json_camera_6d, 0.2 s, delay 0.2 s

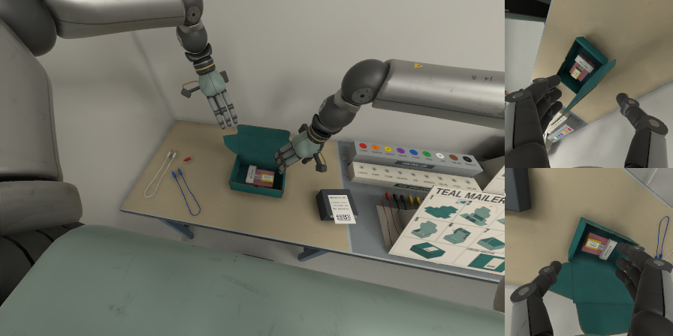R 140 -19 580, -22 47 86, -93 15 -33, 85, tips 0 -52 145, 23 50 147, 0 50 147, -23 50 147. L -98 -184 596, 25 70 67, -35 -58 73, 85, tips 0 53 145, 23 -50 147, 0 -50 146, -23 -50 146. Base. Head 11 56. Camera 702, 0 -56 -83
{"right": {"position": [0.140, -0.019, 0.580], "rotation": [0.282, 0.870, -0.404, -0.933, 0.151, -0.325], "gripper": 0.085, "thumb": [0.000, -0.052, 0.145], "index": [0.023, 0.050, 0.147], "middle": [0.000, 0.050, 0.147], "ring": [-0.023, 0.050, 0.147]}, "left": {"position": [-0.098, -0.184, 0.596], "rotation": [-0.902, 0.421, -0.097, -0.350, -0.582, 0.734], "gripper": 0.085, "thumb": [0.000, 0.053, 0.145], "index": [0.023, -0.050, 0.147], "middle": [0.000, -0.050, 0.146], "ring": [-0.023, -0.050, 0.146]}, "base": [0.000, 0.000, 0.000], "head": [0.193, 0.977]}

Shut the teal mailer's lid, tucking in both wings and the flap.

{"right": {"position": [0.163, -0.083, 0.565], "rotation": [0.530, 0.770, -0.355, -0.796, 0.307, -0.521], "gripper": 0.085, "thumb": [0.000, -0.052, 0.145], "index": [0.023, 0.051, 0.147], "middle": [0.000, 0.051, 0.147], "ring": [-0.023, 0.051, 0.146]}, "left": {"position": [-0.072, -0.197, 0.603], "rotation": [-0.906, 0.413, -0.089, -0.337, -0.577, 0.744], "gripper": 0.085, "thumb": [0.000, 0.053, 0.145], "index": [0.023, -0.051, 0.147], "middle": [0.000, -0.050, 0.146], "ring": [-0.023, -0.050, 0.146]}, "base": [0.000, 0.000, 0.000], "head": [0.193, 0.977]}
